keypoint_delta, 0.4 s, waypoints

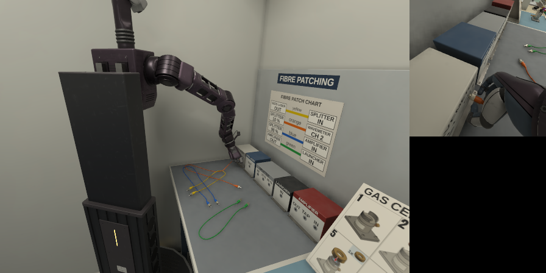R 222 536 1056, 32 85 42, 29 34 -90, 12, tips 15 22 91, 14 57 92, 5 36 56, -8 35 49, -19 34 45. Base. Camera 576, 0 34 94, 100 -1 0

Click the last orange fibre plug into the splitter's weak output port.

R483483488499498505501501497t500499500i500501500m500501506r500498506l501499503
